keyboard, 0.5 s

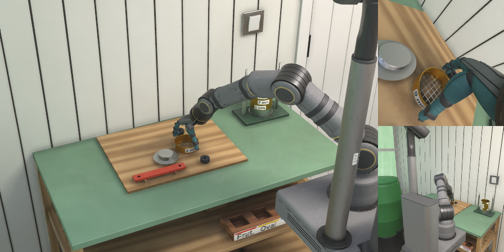R -15 1059 1603, 0 100 0, -64 1 77, 81, tips 13 -15 101, 18 94 101, 3 95 103. Base. Camera 1096, 0 53 85, 100 1 0

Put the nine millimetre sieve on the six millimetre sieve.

> f2 w1 x7 thumb 0 14 3 index 0 -12 3 middle 0 -12 2
